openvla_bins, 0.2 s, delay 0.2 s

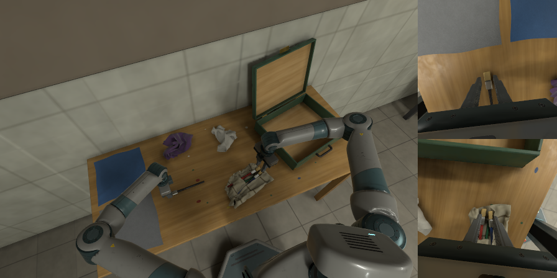R 281 149 1190, 4 54 84, 49 73 -49, 33. L -212 283 1166, 4 54 84, -36 -78 52, 35. Base. Camera 1168, -4 -54 -84

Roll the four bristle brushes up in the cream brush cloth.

128 128 128 128 128 128 66 128 128 127 128 128 128 69 128 128 128
